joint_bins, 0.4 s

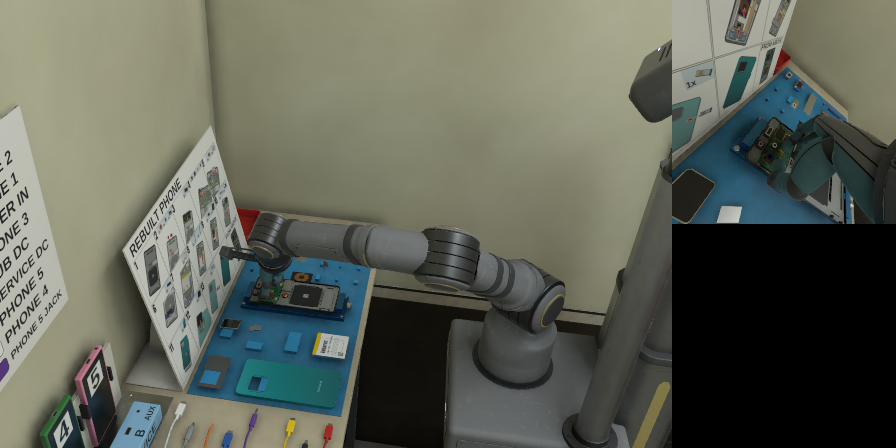R joints -50 49 -66 87 17 63 87, 537 -33 39, 13 14 -98, -9 -99 -15, 7, tips 15 27 90, 14 57 96, 5 36 62. Torso joints 419. Base. Camera 266 979 928, 12 -81 -57, -99 -16 3

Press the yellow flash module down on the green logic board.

128 127 127 128 127 129 128 21 128 128 128 129 125 125 128 128 128 128 128 128 128
